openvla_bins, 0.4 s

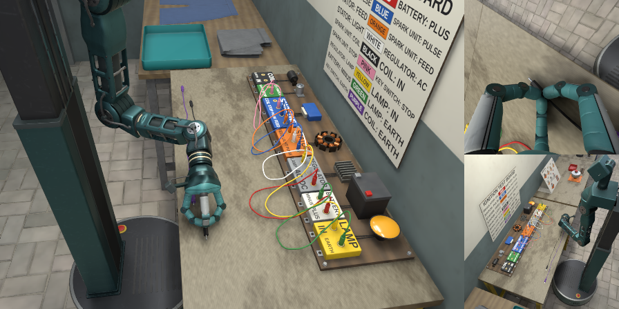R -68 185 932, 6 99 12, -14 -11 98, 6, tips 0 -10 135, 10 6 137, -10 6 137. Base. Camera 755, 3 -76 -65

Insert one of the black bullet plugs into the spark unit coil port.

129 114 116 128 128 128 0 128 129 127 125 127 126 130 127 125 128 128 128
